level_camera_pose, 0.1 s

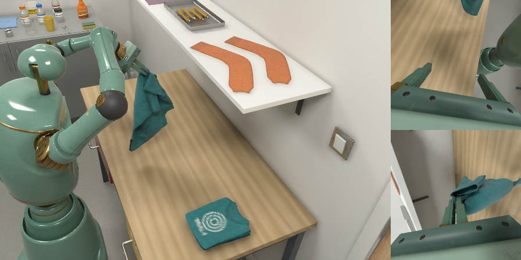R -173 665 1198, 65 70 28, -56 70 -44, 5. L -364 905 1552, 23 82 -52, -89 -5 -46, 110. Base. Camera 1142, 2 62 78, 100 -3 0
R457666549565570528444570456005 L409726638523582448411495454110 B500500500

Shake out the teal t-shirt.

R456656549565570528443570456000 L409726638523582448411496454110
